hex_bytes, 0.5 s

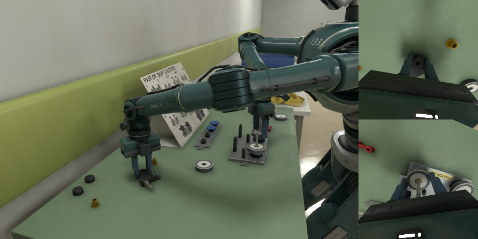R 288 391 924, 1 100 1, 17 0 -99, 56. L -130 425 718, -1 100 0, 88 1 47, 29. Base. Camera 1290, -1 34 94, 100 4 0

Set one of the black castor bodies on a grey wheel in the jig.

7FF80381C80080080093C7FD7FF805800800800FFF800800800
